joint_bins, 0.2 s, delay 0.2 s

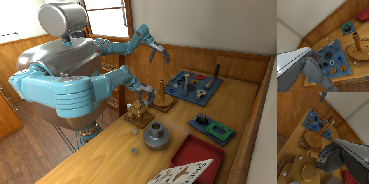R joints 108 21 -107 117 -124 57 -111, 438 26 941, 0 -1 -100, 76 65 -1, 16, tips 15 30 124, 24 61 125, 7 61 125. L joints 36 67 -1 130 65 -96 37, 441 356 1041, 0 0 -100, -100 0 0, 96, tips 15 12 123, 21 -106 124, 4 -106 125. Torso joints 276. Base. Camera 630 -548 1397, -31 78 -54, 95 31 -9

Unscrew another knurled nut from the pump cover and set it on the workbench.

130 129 125 122 154 114 84 43 128 114 132 129 135 130 129 135 131 129 128 128 128 128 128 128 255 128 128 128 128 128 128 128 128 128 128 128 128 128
